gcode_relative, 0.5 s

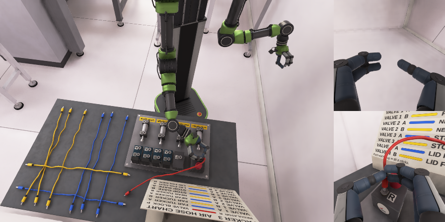R 696 -265 113, 100 -1 -4, -1 -99 14, 0, tips 0 -14 128, 12 -1 130, -12 2 131. L 384 479 199, 87 -17 -47, -44 21 -88, 31, tips 0 24 129, 12 -24 130, -12 -24 130. Base. Camera 878 -558 1073, -46 21 -86, 38 92 2

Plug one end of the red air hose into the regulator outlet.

T1 G91 G1 X-8.0 Y-0.1 Z-4.5
T2 G91 G1 X0.0 Y0.0 Z0.0 A0.0 B0.0 C0.0 S31.1
